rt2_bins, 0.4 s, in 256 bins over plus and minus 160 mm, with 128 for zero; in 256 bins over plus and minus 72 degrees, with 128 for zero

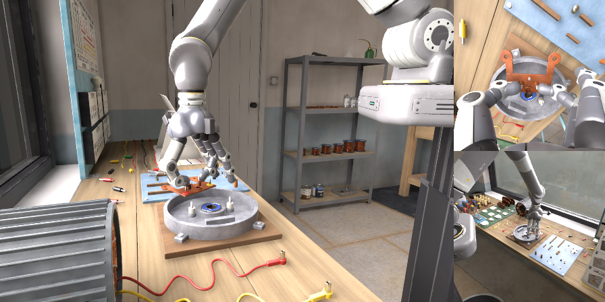R 556 208 73, 0 0 -100, -51 -86 0, 30, tips 0 -28 158, 30 96 176, 0 26 160, -30 95 176. Base. Camera 339 792 286, 23 -95 -22, -97 -23 0

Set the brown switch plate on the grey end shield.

0 79 174 129 127 128 87 229 128 128 128 128 128 128 128 128 128 128 128 128 128 128 128
